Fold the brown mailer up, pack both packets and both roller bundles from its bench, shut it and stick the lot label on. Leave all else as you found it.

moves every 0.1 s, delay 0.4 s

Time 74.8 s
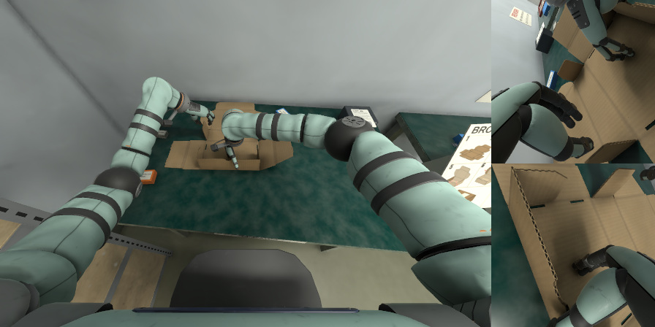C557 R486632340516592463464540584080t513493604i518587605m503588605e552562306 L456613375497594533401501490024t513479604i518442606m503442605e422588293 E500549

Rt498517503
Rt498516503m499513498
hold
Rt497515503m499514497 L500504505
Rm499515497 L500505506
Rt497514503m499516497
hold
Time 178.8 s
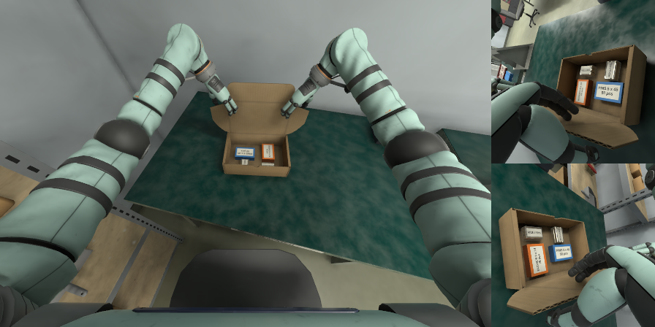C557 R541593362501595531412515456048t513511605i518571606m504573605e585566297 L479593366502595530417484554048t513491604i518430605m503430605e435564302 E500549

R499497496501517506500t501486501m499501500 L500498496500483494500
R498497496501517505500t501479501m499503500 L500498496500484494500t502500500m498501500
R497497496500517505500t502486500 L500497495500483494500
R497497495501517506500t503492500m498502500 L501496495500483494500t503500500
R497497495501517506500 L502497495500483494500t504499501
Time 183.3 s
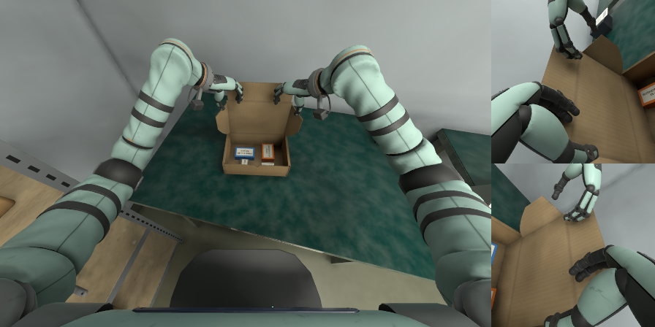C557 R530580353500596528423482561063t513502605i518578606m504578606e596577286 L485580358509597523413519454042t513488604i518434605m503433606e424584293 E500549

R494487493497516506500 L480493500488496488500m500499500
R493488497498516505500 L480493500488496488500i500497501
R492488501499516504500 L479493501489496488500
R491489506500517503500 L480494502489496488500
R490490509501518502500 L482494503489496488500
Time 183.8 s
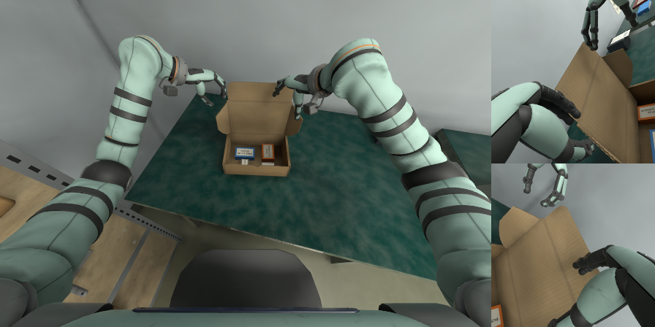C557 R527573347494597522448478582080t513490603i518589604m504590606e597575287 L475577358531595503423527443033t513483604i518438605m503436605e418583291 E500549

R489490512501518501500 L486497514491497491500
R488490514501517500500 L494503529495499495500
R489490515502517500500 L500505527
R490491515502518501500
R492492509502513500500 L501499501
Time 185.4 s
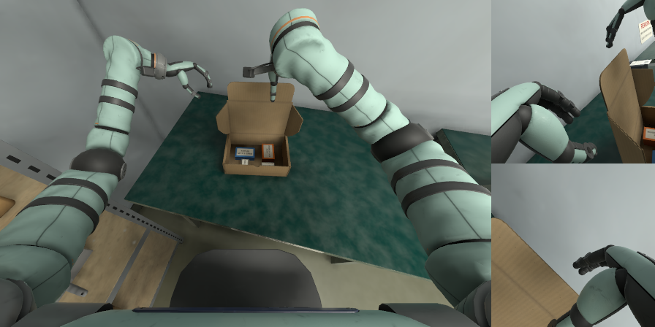C557 R518564358502597526505474596080t513489603i518589604m504590606e578563301 L465576369554583485435530430038t513486604i518435606m503435605e417577294 E500549

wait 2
R501500512501499500500
R501504524502499500500
R500515521505499500500
R500524513509500500500
R501523507512500500500
R501517503515500500500
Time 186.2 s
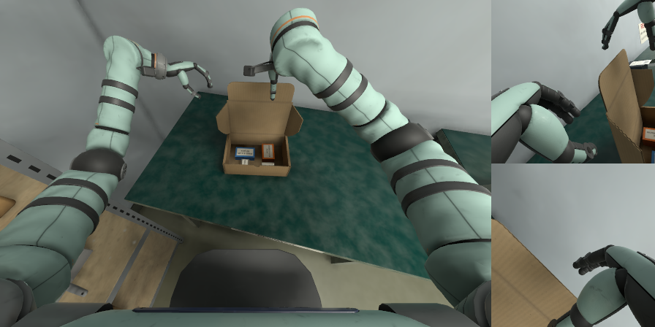C557 R518565363502596527505473596080t513489603i518589604m504590606e577563301 L465576369554583485435530430038t513486604i518435606m503435605e417577294 E500549

R501509498517500499500
R500504495518500499500
R500502495519500499500
R500502496519500499500
R500502496519500499500
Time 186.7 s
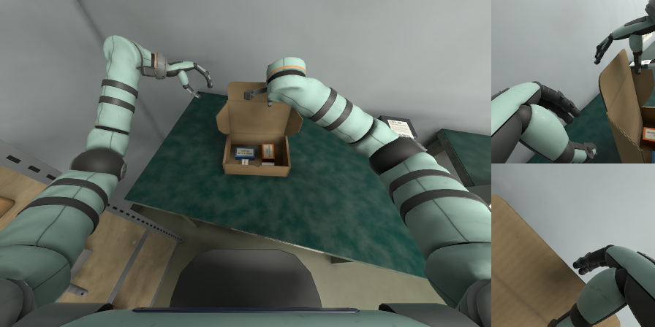C557 R518575368502589546504454589080t513489603i518589604m504590606e580570298 L465576368554583485435530430038t513486604i518435606m503435605e417577294 E500549

R500502495519499499500e507507494
R501502495519500499500e506506495
R501502496519500500500
R500504496517500500500
R500506495515500499500
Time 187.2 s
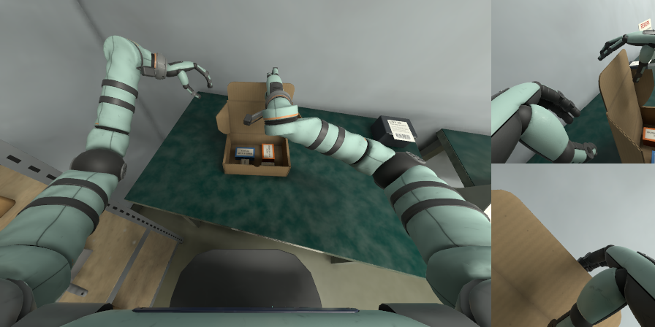C557 R518576367504565576503424565080t513489603i518589604m504590606e585578292 L465576368554583485435530430038t513486604i518435606m503435605e417577294 E500549

R500509492511500499500
R500513490508500500500
R500515490505500500500
R500518491502500499500i500492503e499508495
R500520491i500486506e500507495
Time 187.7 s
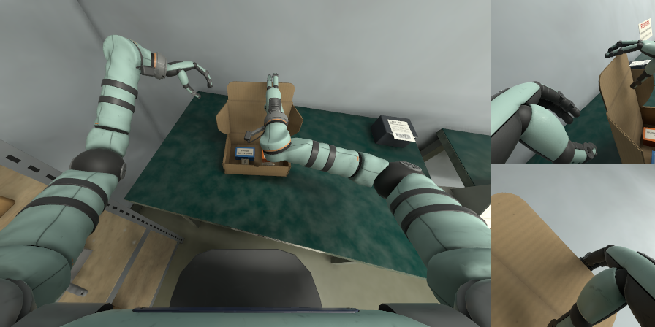C557 R518579365504540592502408540080t513489603i518592603m504590606e586583289 L465575368554583485435530430038t513486604i518435606m503435605e417577294 E500549

R501521490497500500500i500480509
R501522491495500500500i500475511m500495501
R501518492496501500500i499475509
R500514490496501500500i499482505m500499500
R500512488497500500500
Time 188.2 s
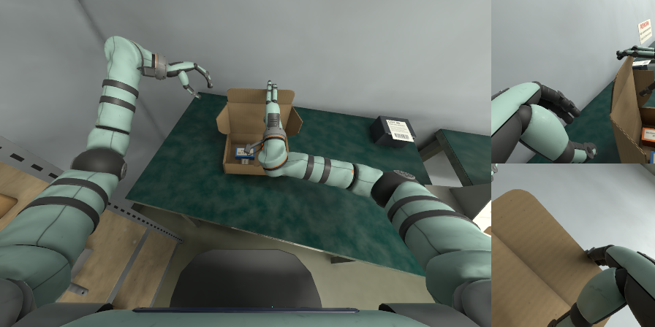C557 R517585360503535594502406535080t513489603i518602598m504592605e586589287 L465576369554583485435530430038t513486604i518435606m503435605e418577296 E500549

R500512490
R501515493i500493502
R501515497i500493501e498503498
R500514500i500493501
R501509500i500493501
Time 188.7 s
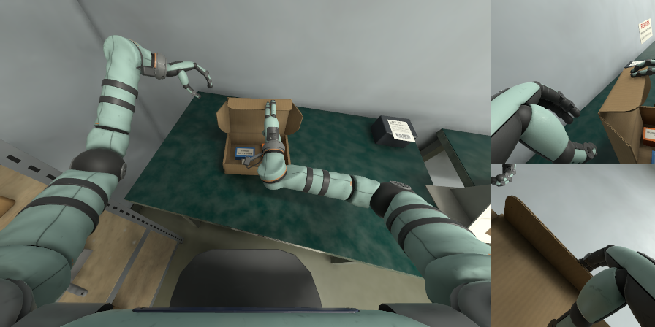C557 R517593354504539592502408539080t513490603i517585605m504589605e587593282 L465575369554583485435530430038t513486604i518435606m503435605e417577295 E500549

R501502499498500499500
R501490495497500499500
R500480492495500500500i500492502
R500476490494501500500i500491502
R500475490493501500500i500492502e502494504
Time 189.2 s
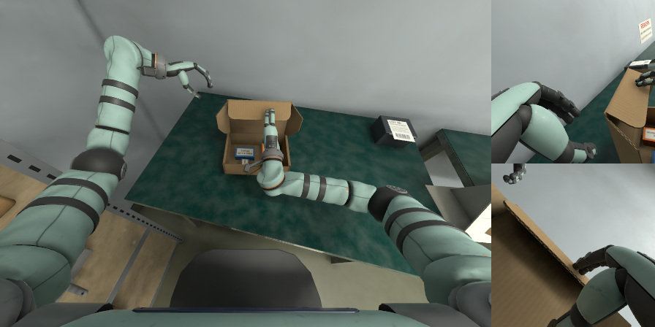C557 R517599352504539592502408539080t513489603i518586605m504590605e586595280 L465576369554583485435530430038t513486604i518435606m503435605e417577295 E500549

R500475491491500501500e501493506
R500475492489500501500e498496505
R500475492487500500500i500502500e494498505
R500477493487500500500i500510498e491498506
R500485496492500501500i500512497
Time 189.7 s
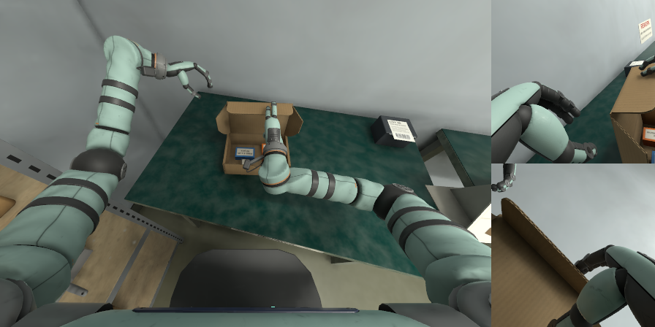C557 R517588347504550586503414550080t513489603i517577607m504590605e588593281 L465576369554583485435530430038t513486604i518435606m503435605e417577294 E500549

R500494498
hold
hold
Ri500501500
R505498499498497500500t500510501i500492501m500495500
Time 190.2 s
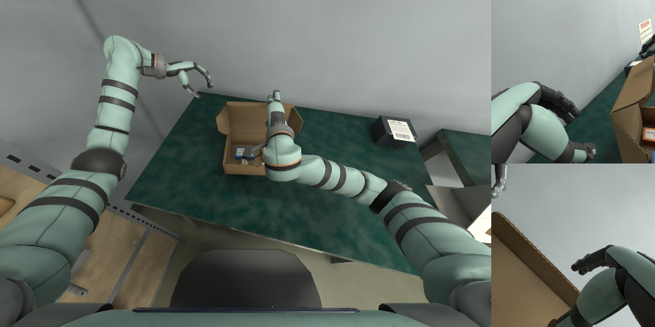C557 R517579345503564577503423564080t513489603i518586605m504590605e585592283 L465576369554583485435530430038t513486604i518435606m503435605e417577294 E500549

R513497498494492502500t500515501i500486501m500489500
R519496497491488504500t500515501i500486501m500488500
R521496497490486504500t500513500i500489500m500488500
R521496497490486504500t500512500i500489500m500488500e544466489
R520496497490486504500t500506500i500491500m500488500
R519496497490485504500t500505500i500496500m500495500
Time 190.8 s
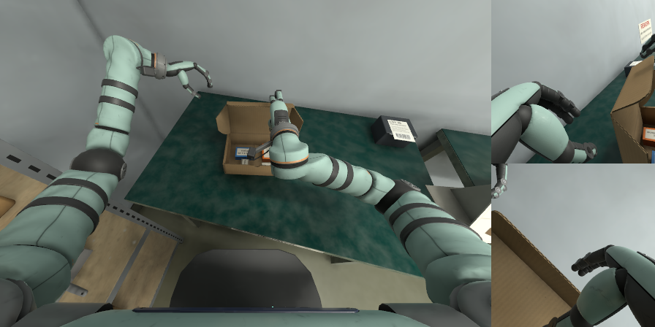C557 R520579344496569572499428569067t513500604i517578606m504582605e595588281 L465576369554583485435530430038t513486604i518435606m503435605e417577294 E500549

R519496497489485504500i500498500m500495500
R519496497489486504500t500507499i500495499m500498499
R519496498490486504500t500508499i500493499m500497499
R519496498490486504500i500495499 L500499499
R519497497489485505500t500497501i500503501m500499501
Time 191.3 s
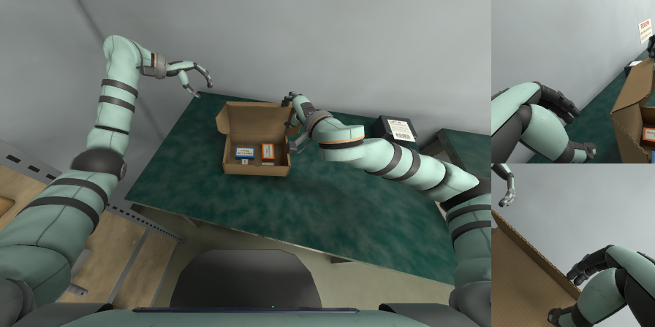C557 R529578343475579556485440578042t513512605i517566606m504568605e613573275 L465575369554583485435530430038t513486604i518435606m503435605e417577294 E500549

R518497497489485504500i500504501
R517496498490487504500
R517496499491489504500
R518496499491488504500
R516496500490486504500
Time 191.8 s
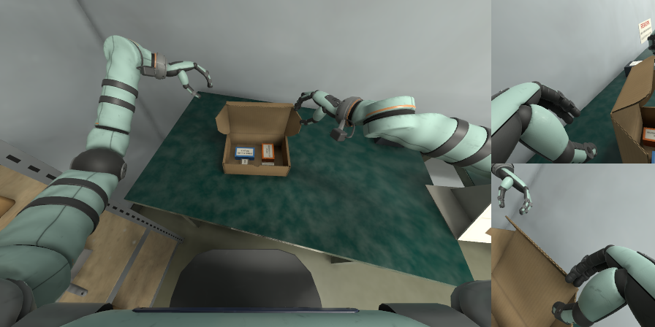C557 R539578341457585530467455583031t513519604i517561605m504565605e625551264 L465576369554583485435530430038t513486604i518435606m503435605e417577294 E500549

R513497505491487504500
R509499514493489504500
R504501527496493503500
R500502539498497501500
R497503546
